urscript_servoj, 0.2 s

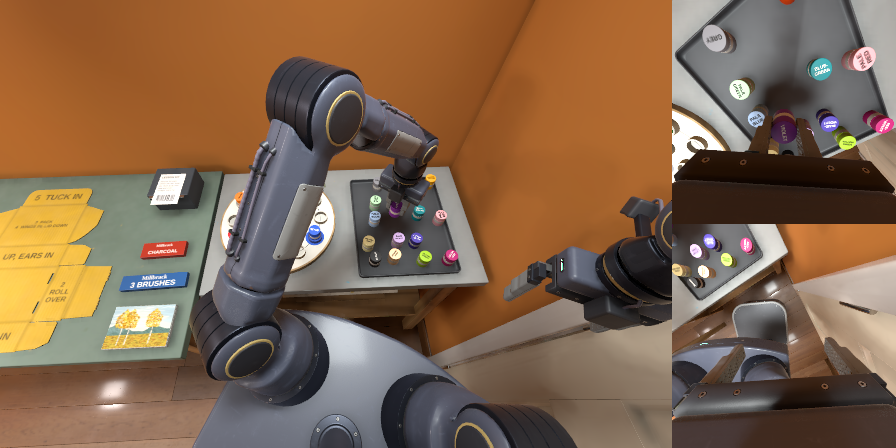R joints -19 -16 -2 120 -20 83 21, 261 -230 313, 0 0 -100, 0 -100 0, 110. L joints -28 51 -12 86 -12 51 16, 508 39 102, 0 0 -100, -22 -98 0, 31. Torso joints 530. Base. Head 22 58. Camera 36 24 729, 49 20 -85, 38 -93 0
servoj([-0.3403, -0.2812, -0.0303, 2.0949, -0.3420, 1.4474, 0.3748]) # right
rq_move(0) # right
servoj([-0.4955, 0.8979, -0.2122, 1.5001, -0.2120, 0.8829, 0.2768]) # left
rq_move(184) # left
set_torso([0.530])
set_base([0.000, 0.000, 0.0000])
set_head([0.3862, 1.0145])

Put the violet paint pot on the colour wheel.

servoj([-0.4833, 0.7713, -0.2425, 1.6912, -0.2322, 0.8081, 0.2750]) # left
rq_move(255) # left
set_base([0.000, 0.000, 0.0002])
set_head([0.3851, 1.0142])
